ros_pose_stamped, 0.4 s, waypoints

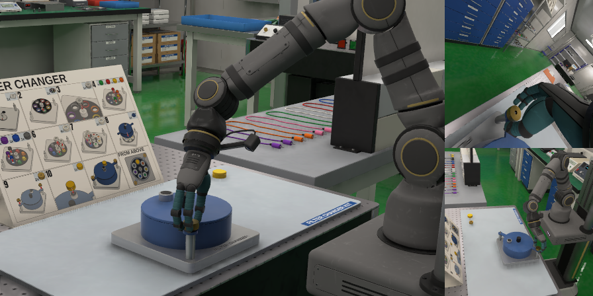R 336 296 100, 1 0 -100, -26 97 0, 33, tips 12 16 104, 20 62 105, 5 62 105. Base. Camera -423 1173 537, 60 -76 -26, -77 -63 4
pose: {position: {x: 0.3357, y: 0.2957, z: 0.1004}, orientation: {x: -0.131, y: 0.991, z: 0.001, w: 0.003}}
gripper: {position: 0.0335}
thumb: {thumb_x: 0.0124, thumb_y: 0.0161, thumb_z: 0.1044}
index: {index_x: 0.0204, index_y: 0.0621, index_z: 0.1049}
middle: {middle_x: 0.0048, middle_y: 0.0623, middle_z: 0.1051}
base: {forward: 0.0000, left: 0.0000, turn_left: 0.000}

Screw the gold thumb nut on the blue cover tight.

pose: {position: {x: 0.3360, y: 0.2969, z: 0.1005}, orientation: {x: -0.129, y: 0.992, z: 0.000, w: 0.003}}
gripper: {position: 0.0241}
thumb: {thumb_x: 0.0124, thumb_y: 0.0211, thumb_z: 0.1044}
index: {index_x: 0.0204, index_y: 0.0581, index_z: 0.1049}
middle: {middle_x: 0.0058, middle_y: 0.0573, middle_z: 0.1051}
base: {forward: 0.0004, left: -0.0010, turn_left: 0.000}
